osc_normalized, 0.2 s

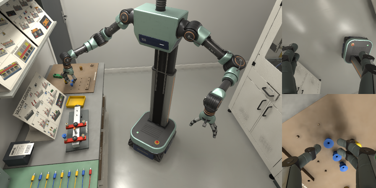R 413 -622 60, 1 -7 -100, 19 -98 7, 34, tips 0 -26 145, 12 25 147, -12 25 147. L 378 502 138, 0 0 -100, 0 -100 0, 126, tips 0 75 145, 12 -74 147, -12 -74 147. Base. Camera 1177 546 1046, -64 -39 -66, -53 85 1

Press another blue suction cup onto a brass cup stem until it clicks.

[-0.007, 0.002, -0.063, 0.000, 0.000, 0.000, 0.47, 0.000, 0.000, 0.000, 0.000, 0.000, 0.000, 0.000, 0.000, 0.000, 0.000, 0.000, 0.000, 0.000, 0.000, 0.000, -1.00, 0.000, 0.000, 0.000, 0.000, 0.000, 0.000, 0.000, 0.000, 0.000, 0.000, 0.000, 0.000]
